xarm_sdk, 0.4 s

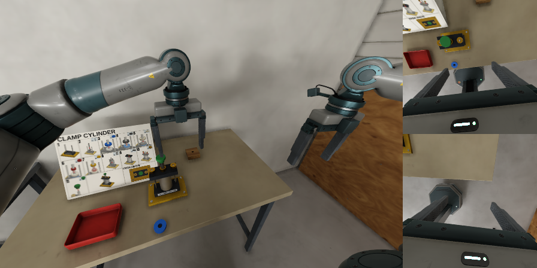R 346 -479 300, 1 7 -100, -11 -99 -7, 128. L 515 -88 314, 0 0 -100, 0 -100 0, 128. Base. Head -19 32. Camera 139 -32 611, 80 -27 -54, -32 -95 0
right.set_servo_cartesian([346.4, -479.1, 299.7, -176.2, -0.2, -6.5])
right.set_gripper_position(850)
left.set_servo_cartesian([515.0, -87.9, 314.1, -179.9, 0.1, 0.0])
left.set_gripper_position(850)
base.move(0.0, 0.0, 0.0)
head.move(-18.7, 32.2)

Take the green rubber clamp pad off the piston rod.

right.set_servo_cartesian([354.8, -474.7, 278.1, -170.9, 1.3, -14.7])
left.set_servo_cartesian([515.0, -88.0, 314.1, -180.0, 0.1, 0.0])
base.move(-0.1, -0.2, 0.0)
